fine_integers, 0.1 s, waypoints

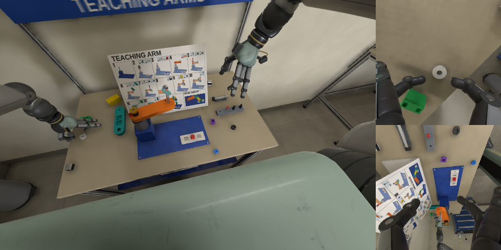R 514 -267 1114, 1 41 -91, -100 1 0, 75, tips 0 -47 145, 23 103 129, 0 46 147, -23 100 132. L 556 478 848, 0 0 -100, -50 87 0, 46, tips 0 32 129, 23 -101 131, 0 -31 131, -23 -98 133. Base. Camera 121 -15 1487, 49 -11 -86, -22 -98 0
51391,-26731,111389,-19841,19931,4175,7514,0,-4720,14477,2303,10295,12883,0,4564,14661,-2303,9987,13160,55558,47848,84836,-8129,30300,12,4577,0,3248,12913,2303,-10091,13075,0,-3099,13057,-2303,-9795,13323,0,0,0

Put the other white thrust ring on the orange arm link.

51417,-26679,111394,-19842,19933,4177,7599,0,-4820,14469,2303,10396,12785,0,4516,14661,-2303,10374,12790,55494,47872,82251,-7924,30318,2,4566,0,3281,12874,2303,-10277,12895,0,-3147,13057,-2303,-10221,12901,-23,0,5
